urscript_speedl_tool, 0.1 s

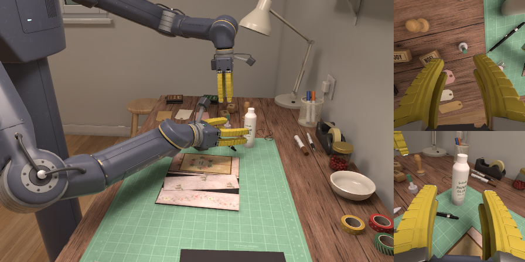R 116 395 838, 79 18 58, 59 1 -81, 76. L 107 360 1038, 7 99 -10, -19 -8 -98, 51. Camera 476, 0 43 90, 100 1 0

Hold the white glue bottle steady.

speedl(in_tool([0.000, 0.000, 0.001, 0.00, 0.00, 0.00]), a=5) # right
rq_move(82) # right
speedl(in_tool([0.016, 0.054, 0.078, 0.24, -0.19, -0.14]), a=5) # left
rq_move(140) # left
